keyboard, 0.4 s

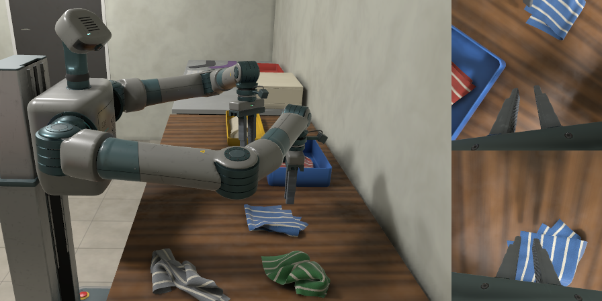R 211 622 1169, 0 100 0, -1 0 -100, 23. L 88 539 1366, 5 99 -14, -71 -6 -70, 30. Base. Camera 676, 1 37 93, 100 -2 0

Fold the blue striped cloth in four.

R> d2 f26 s3
